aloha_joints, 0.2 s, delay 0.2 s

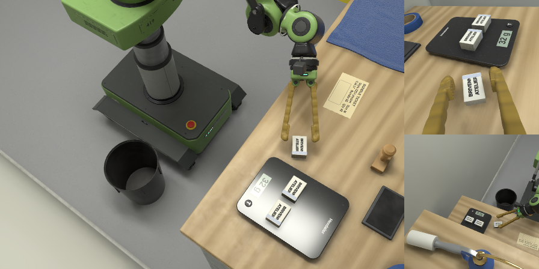R joints 3 35 147 129 -62 70, 789 -218 53, 42 -71 -57, -86 -51 0, 56. Torso joints 239. Camera 946 -671 966, -35 31 -88, 80 59 -11
[0.059, 0.611, 2.569, 2.260, -1.083, 1.224, 0.58, 0.239]

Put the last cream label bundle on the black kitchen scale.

[0.072, 0.668, 2.606, 2.263, -1.081, 1.220, 0.58, 0.239]
